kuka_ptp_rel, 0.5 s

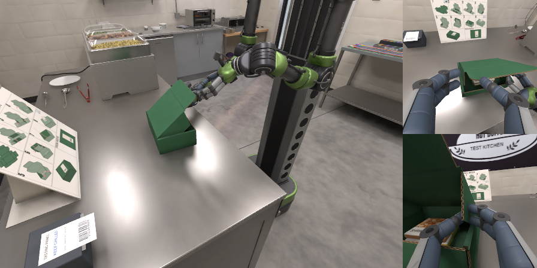R joints -1 -3 71 113 -54 -35, 604 -110 96, 98 16 9, 16 -99 1, 0, tips 0 -11 143, 12 4 146, -12 5 142. L joints 5 -8 125 59 -84 57, 540 122 242, 79 -27 -56, -31 -95 2, 34, tips 0 26 145, 12 -25 147, -12 -25 146. Torso joints 780. Base. Camera 817 718 537, -34 -73 -60, -90 43 -1

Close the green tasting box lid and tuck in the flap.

R: PTP_REL {A1 -0.02, A2 -0.17, A3 0.25, A4 -0.01, A5 0.03, A6 0.02}
L: PTP_REL {A1 -15.99, A2 21.02, A3 -13.82, A4 -13.71, A5 -11.47, A6 31.10}
L: GRIP(34.1)
